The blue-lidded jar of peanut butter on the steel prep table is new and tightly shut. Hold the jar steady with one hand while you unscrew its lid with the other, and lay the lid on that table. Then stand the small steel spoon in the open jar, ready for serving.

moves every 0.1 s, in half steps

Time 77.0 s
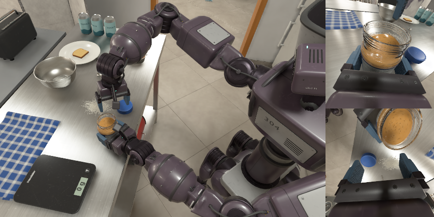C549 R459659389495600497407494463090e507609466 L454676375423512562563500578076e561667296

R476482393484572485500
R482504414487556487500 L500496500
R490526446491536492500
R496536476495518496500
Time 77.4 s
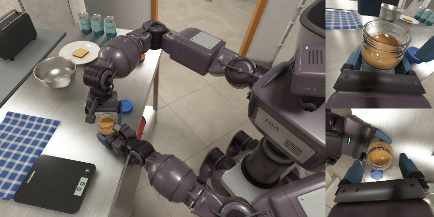C549 R455661374500599490400500498090e496621454 L454675375423512562563500578076e561667296

R499532494
R500518500
hold
R501502498
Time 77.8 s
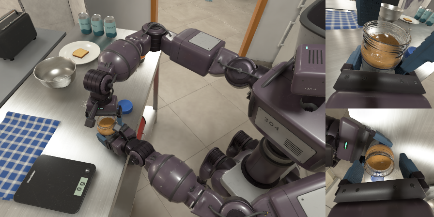C549 R455664373500599490400500499090e496623454 L454675375423512562563500578076e561667295

hold
hold
R502498501
R502498501500500500460 L500496500500500500518
R502498501500500500460
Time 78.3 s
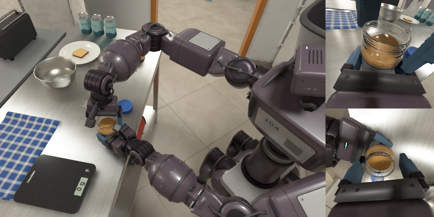C549 R455665373500599490400500499090e496623454 L454676375423512562563500578076e561667296

R500500500500500500460
hold
R500500500500500500460 L501498498
R500500500500500500460
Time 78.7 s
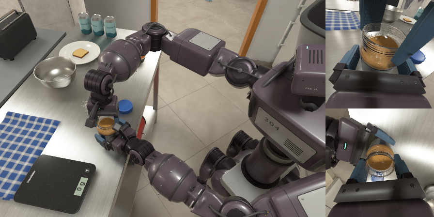C549 R455665373500599490400500499066e496623454 L454675375423512562563500578094e561667296

R500500500500500500490 L503504497
R500500500500500500490 L514500488
R499498502500500500490 L529496477
R488486506 L543494463
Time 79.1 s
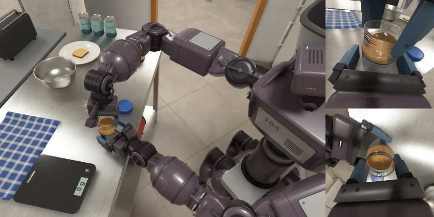C549 R455665373500599490400500499066e496623454 L457675373423512562563500578094e563671293

R471474510 L549488458
R444474522 L554472456e538534443
R422480530 L556452455e534520442
R407492539 L554440459e529508444
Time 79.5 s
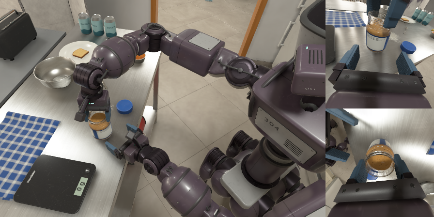C549 R445661378500599490400500499066e495624452 L468670364423512562563500578094e571678282

R403496538 L549436462e522502451
R406498537 L539442470e514496460
R409496537 L528458479e510494472
R417500533497500500500 L514478488e504496485
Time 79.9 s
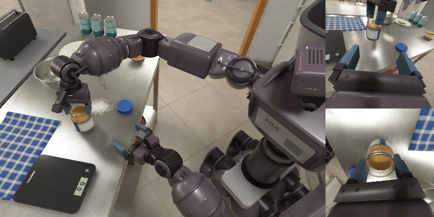C549 R426661385500599490400500499066e491626445 L476659358423513562563500578094e574679274

R432506527 L505492497e502498494
R458512517500500500500 Le501500498
R482514506
R496508502
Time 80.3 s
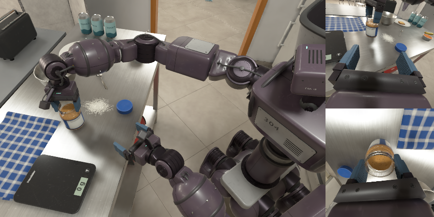C549 R416664390501599490400501499066e489628440 L477658357423513562563500578094e575678273

R500500500
hold
hold
hold
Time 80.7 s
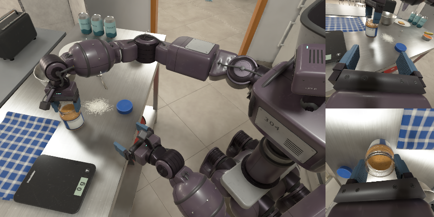C549 R416664390500599490400500499066e489628440 L477658357423512562563500578094e575678273

R500504500500500500522
hold
hold
R500502500498500499500
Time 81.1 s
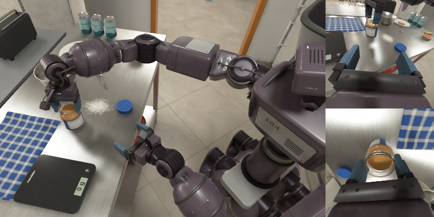C549 R416665390500599490400500499076e489628440 L477658357423512562563500578094e575678273

hold
R500498500
R500488500
R500470500
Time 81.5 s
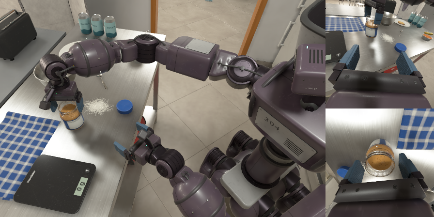C549 R416664389500599489400500499088e489628440 L477658357423512562563500578094e574678273

R504458514506496502500
R517458539513490506500
R530480568524482509500
R538510590531478512500
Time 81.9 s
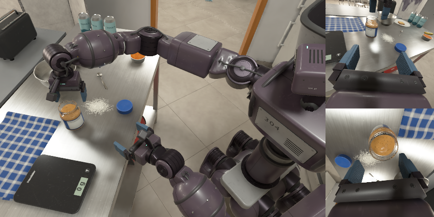C549 R420657399496600501401496490088e491623445 L477658357423512562563500578094e574678273

R542532601534474512500
R547540604535472510500 L500500500
R549538601535472510500
R552540598537474509500
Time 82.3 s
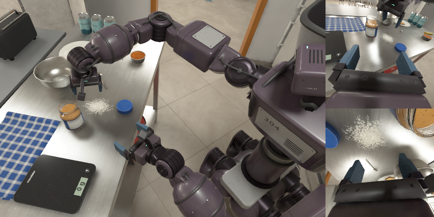C549 R430665419486596524405494470088e501616461 L477658357423512562563500578094e575678273

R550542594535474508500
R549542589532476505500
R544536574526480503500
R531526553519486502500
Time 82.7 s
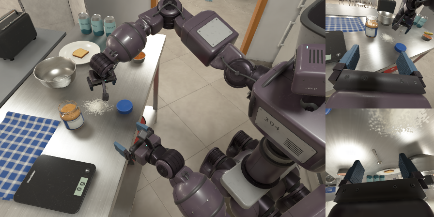C549 R440673436478589541411499454088e511606470 L477658357423512562563500578094e575678273

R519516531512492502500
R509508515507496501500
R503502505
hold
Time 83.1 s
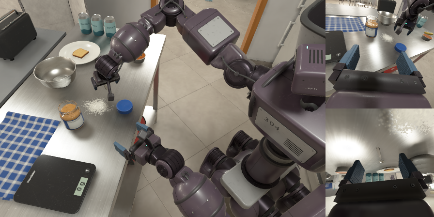C549 R441675439476587544412500452088e513603471 L477658357423512562563500578094e575678273

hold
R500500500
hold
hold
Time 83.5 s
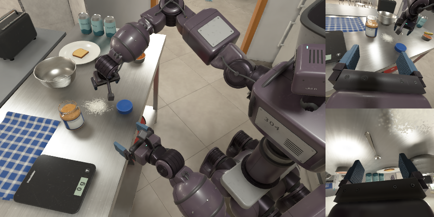C549 R442675439476587544412500452088e513603471 L477658357423512562563500578094e575678273

R517500483491500495462
R532498467482498491500
R539496457479498488500
R536498462480498489500
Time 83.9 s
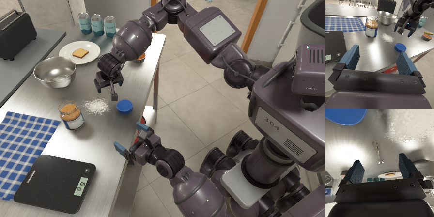C549 R447674433481592534413500451086e515601472 L477658357423512562563500578094e575678273

R523502475488500493500
R510500490
R503500497498500499500
hold
R500500500
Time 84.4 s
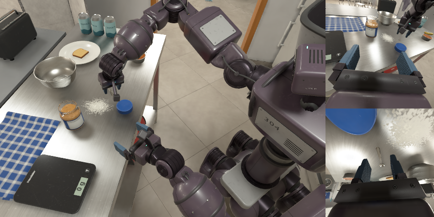C549 R450674430483594530413500451050e516600472 L477658357423512562563500578094e575678273

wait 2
R495516509500500500486
R493530518
R491542524
R491542524500502500500
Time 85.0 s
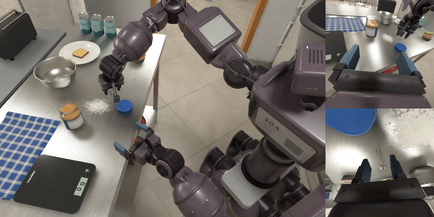C549 R448679433483594530413500451042e515601472 L477658357423513562563500578094e575678273

R492538519
R495530516
R494524511
R497518507
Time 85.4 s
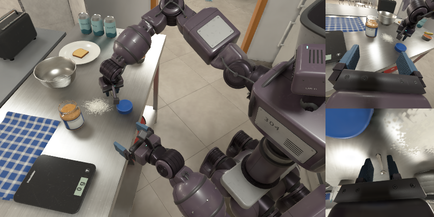C549 R447686437483594530413500452036e514604472 L477658357423512562563500578094e575678273

hold
R500510503
hold
hold
R500510503500500500464
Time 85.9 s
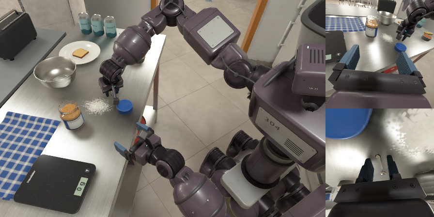C549 R447686437483594530413500451036e514604472 L477658357423512562563500578094e575678273

hold
hold
hold
hold
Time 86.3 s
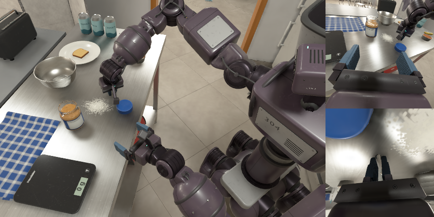C549 R447686437483594530413500451013e514604472 L477658357423512562563500578094e575678273

hold
R499506502
R497488500
R494464498499504502500
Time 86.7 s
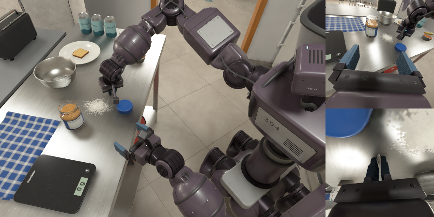C549 R447685437483594530412500452010e514603472 L477658357423513562563500578094e575679273

R485432483492520509500
R478414467486538517500
R465408451480556528500
R455410441474568533500
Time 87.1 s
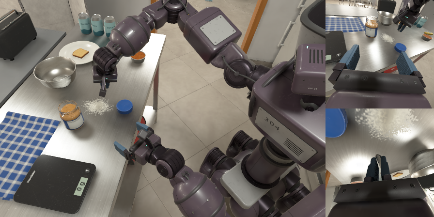C549 R441668430478594525404482480010e515600472 L477658357423512562563500578094e575678273

R452414436471574536500
R453418437468576536500
R454426440467576538500
R454432442466574539500e472520477
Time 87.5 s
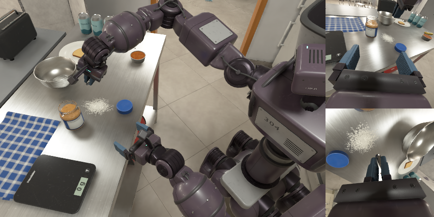C549 R432652417465592519416460537010e511605469 L477658357423512562563500578094e575678273

R454440445466572539500
R456442446465570541500
R459450449462568541500
R458452451459566544500
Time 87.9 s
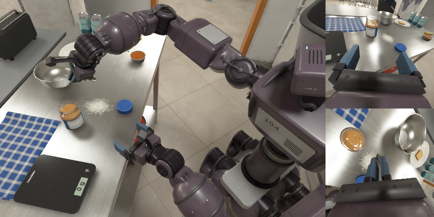C549 R423640406448584517458457580010e504609463 L477658357423512562563500578094e574679273

R459458452458564546500
R459464452457562547500
R462468454456558549500
R463470457457554547500
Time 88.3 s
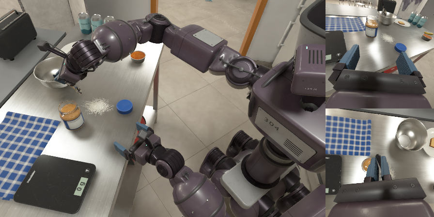C549 R415634398432571520502475597010e498615457 L477658357423512562563500578094e574679273

R469474465462544541500
R476482473468534533500
R487490484482520519500
R495496493494508508500
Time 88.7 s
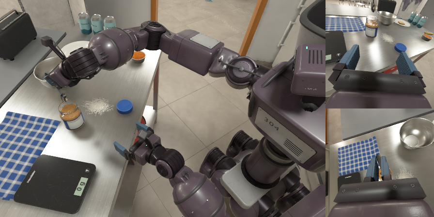C549 R410629392422558524529500596010e494620451 L477658357423512562563500578094e574679273

hold
hold
hold
R502520501
R503542500
